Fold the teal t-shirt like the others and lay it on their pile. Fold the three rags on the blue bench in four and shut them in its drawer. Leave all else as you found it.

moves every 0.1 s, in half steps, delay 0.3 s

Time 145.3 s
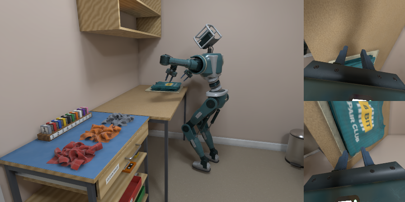C515 R596593832434572522432430523039e695596819 L541584743463591520420458543039e529523665

B495520516
B494524519
B493527522
B493531524
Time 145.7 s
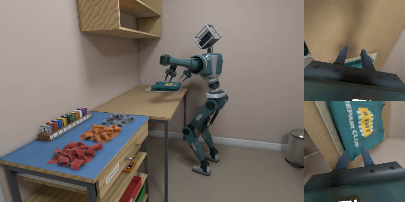C515 R591593828433572520432430521039e690596816 L539584737462591519419458541039e529523658

B492533527
B492535528
B491537530
B490538531
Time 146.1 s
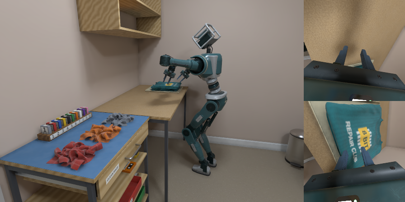C515 R581593815432572517430430518039e679596808 L534584723461591517417458537039e528523641

B490539531
B490539531
B491538531
B491536530
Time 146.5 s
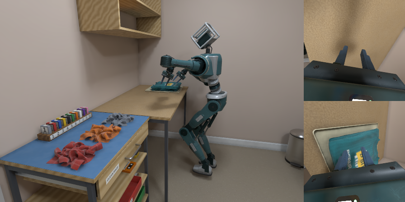C515 R565593792431572510429430511039e665596796 L527584695460591513414458529039e529523616

B491535528
B492533526
B493531525
B494527522
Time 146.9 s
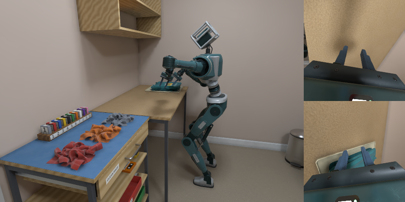C515 R552593769431572504428430504039e651596782 L522584669459591509412458521039e532523590

B494524519
B495520516
B496516513
B497511509
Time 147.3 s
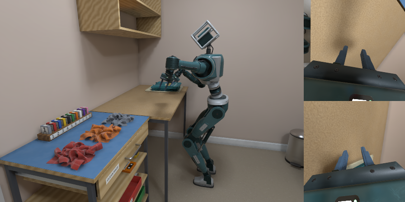C515 R542593750430572499428430499039e640596770 L521584648458591506410458514039e536523570

B499506505
B500503502
B500504500
B500509500
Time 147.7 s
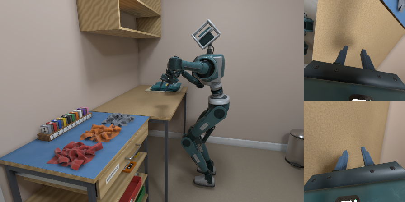C515 R538593739431572496428430496039e635596763 L520584636458591505410458511039e539523559

B501516500
B501522500
B501527500
B501531500
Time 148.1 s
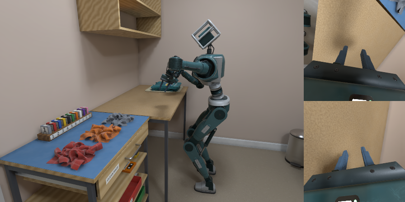C515 R538593737430572496428430496039e634596761 L520584634458591504410458511039e538523556

B501534500
B502535500
B502536500
B502536500
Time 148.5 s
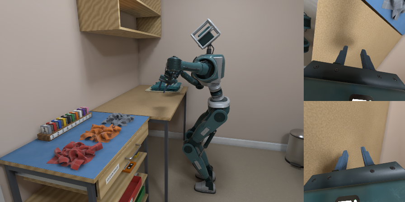C515 R534593727430572496428430496039e630596751 L516584624458591504410458511039e534523546

B501535500
B501533500
B501530500
B501525500
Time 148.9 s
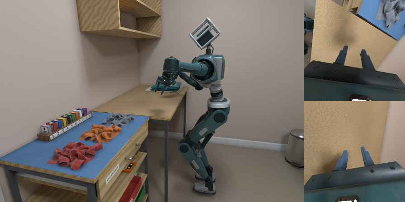C515 R528593712431572496428430496039e625596737 L511584610458591504410458511039e529523532

B501520500
B501514499
B501508499
hold
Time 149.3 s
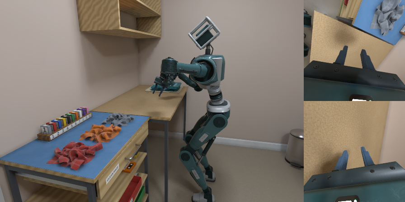C515 R524593701431572496428430496039e621596725 L507584599458591505410458511039e524523520

B500501501
B500501501
B500503500
B500504500
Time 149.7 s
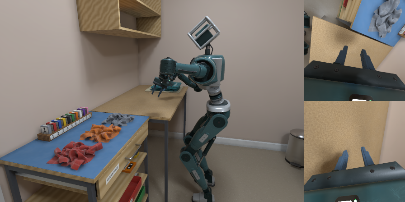C515 R522593697431572496428430496039e619596721 L504584594458591505410458511039e523523517

B500505500
B500505500
B500506500
B500507500
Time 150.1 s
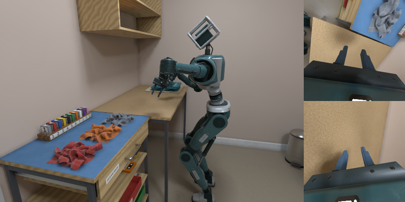C515 R522593696431572496428430496039e619596720 L504584593458591504410458511039e523523516

B500508500
B501509500
B501509500
B500509500
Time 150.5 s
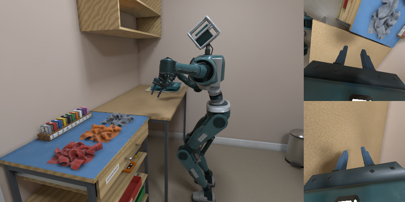C515 R521593694431572496428430496039e618596718 L504584591458591504410458511039e522523513

B500510500
B500511500
B501511500
B501511500
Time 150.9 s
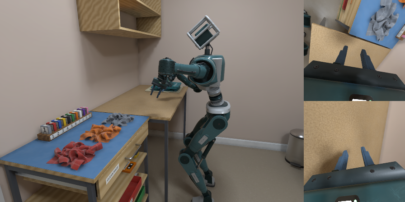C515 R520593690431572496428430496039e617596714 L502584587458591504410458511039e520523510

B501511500
B500511500
B500511500
B500511500
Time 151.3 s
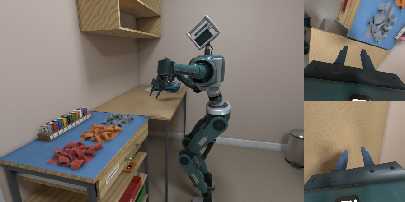C515 R518593686431572496428430496039e615596710 L501584583458591504410458511039e519523505

B501510500
B501510500
B501510500
B500510499
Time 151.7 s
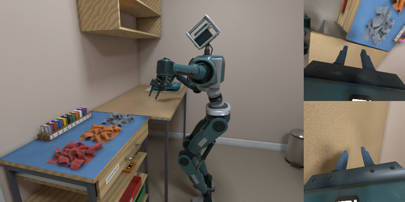C515 R517593681431572496428430496039e613596705 L499584578458591504410458511039e517523501

B500509500
B500509500
B500508500
B500507500
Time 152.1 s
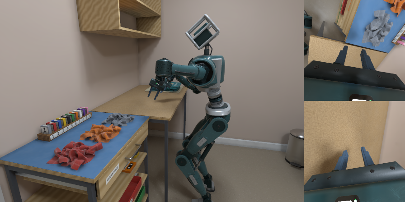C515 R515593677431572496428430496039e612596701 L497584574458591505410458511039e515523497

B500506500
B501506500
B501505500
B500504500
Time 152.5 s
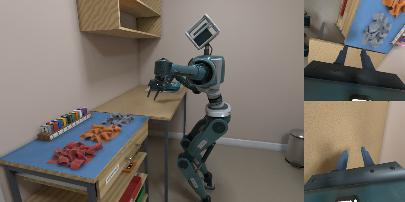C515 R514593674431572496428430496039e611596698 L496584571458591505410458511039e514523494

hold
B500502500
hold
hold
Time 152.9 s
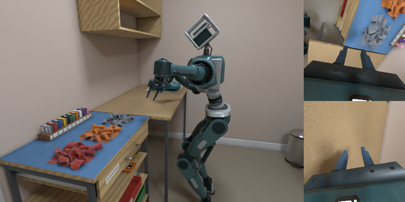C515 R513593672431572496428430496039e610596696 L495584569458591505410458511039e513523492

hold
hold
hold
hold
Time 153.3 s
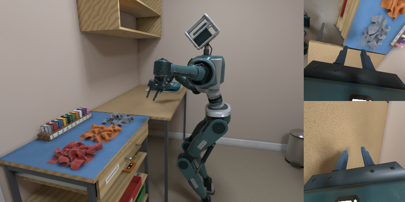C515 R513593672431572496428430496039e610596696 L495584569458591505410458511039e513523491

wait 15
B497503500
B489510501
B480519502
B474525503
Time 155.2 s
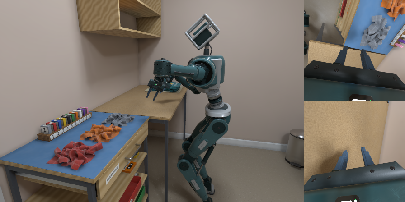C515 R513593672431572496428430496039e610596696 L495584569458591504410458511039e513523491

B473527504
B476524503
B483517502
hold
